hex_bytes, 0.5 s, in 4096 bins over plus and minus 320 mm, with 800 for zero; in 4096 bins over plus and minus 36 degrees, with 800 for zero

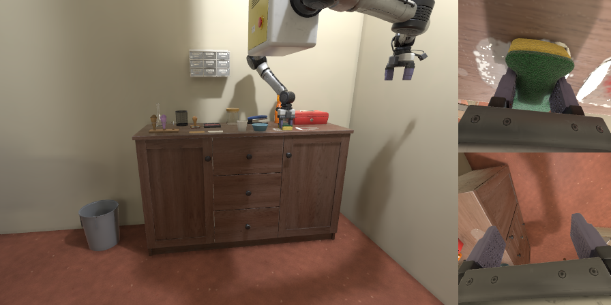R 804 -29 1193, 0 100 0, 17 0 -99, 94. L 348 247 1469, -1 100 0, 99 1 13, 46. Base. Camera 1067, 0 27 96, 100 0 0

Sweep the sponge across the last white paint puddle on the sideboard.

80080080080080080000080388280180080080089B800800800
